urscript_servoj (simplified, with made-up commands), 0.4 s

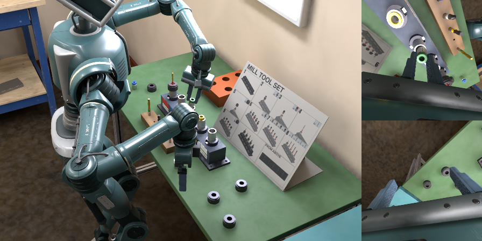R joints 120 109 -107 127 -91 105 -143, 261 -450 1030, 0 0 -100, 29 96 -1, 110. L joints 103 4 -107 88 -68 83 -44, 390 -25 989, -16 12 -98, -83 53 20, 21. Torso joints 432. Base. Camera 35 -1441 2014, 17 77 -61, 98 -21 0
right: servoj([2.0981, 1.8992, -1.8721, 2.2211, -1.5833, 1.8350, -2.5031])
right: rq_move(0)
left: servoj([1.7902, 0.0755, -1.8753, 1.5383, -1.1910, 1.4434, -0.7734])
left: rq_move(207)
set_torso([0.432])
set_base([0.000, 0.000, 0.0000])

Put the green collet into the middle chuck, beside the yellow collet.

left: servoj([1.7896, 0.0747, -1.8797, 1.5453, -1.2136, 1.4214, -0.7630])
left: rq_move(233)
set_base([0.000, 0.000, -0.0001])
